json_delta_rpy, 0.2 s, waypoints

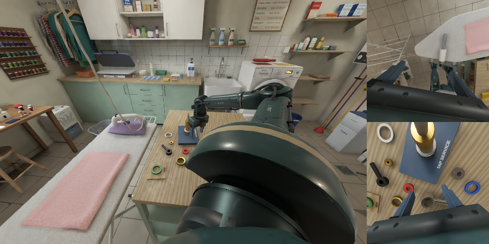R 316 -614 107, 9 -3 -100, -41 -91 -1, 67. L 436 322 427, 0 0 -100, 0 -100 0, 110. Base. Head -58 33. Camera 76 -76 568, 44 -71 -55, -85 -53 0

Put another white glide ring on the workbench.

{"right": {"position": {"x": 45.3, "y": -4.8, "z": 10.2}, "rotation": {"roll": -9.2, "pitch": -16.8, "yaw": -35.4}}, "left": {"position": {"x": -0.2, "y": -0.1, "z": -0.5}}, "head": {"pan": 0.4, "tilt": 0.0}}
